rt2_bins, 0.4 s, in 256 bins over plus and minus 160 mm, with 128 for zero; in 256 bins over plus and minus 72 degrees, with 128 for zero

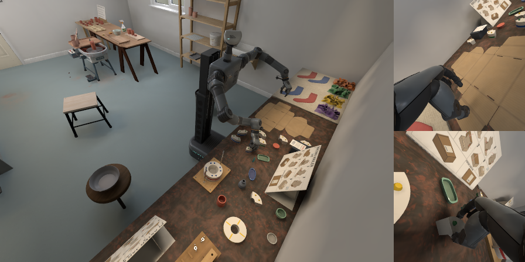R 526 -250 773, -17 -29 -94, 76 -65 6, 14, tips 15 24 123, 25 66 125, 6 44 67, -13 40 59. L 517 540 907, 3 -4 -100, -90 44 -5, 31, tips 16 -14 123, 26 -78 125, 6 -44 75, -13 -40 66. Base. Camera 631 -1237 1859, -39 57 -72, 80 59 4

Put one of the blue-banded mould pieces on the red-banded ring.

0 130 113 170 128 128 126 255 128 126 129 128 130 129 128 129 127 128 129 127 128 128 128 128 128 128 173 128 128 128 128 128 128 128 128 128 128 128 128 128 128 128
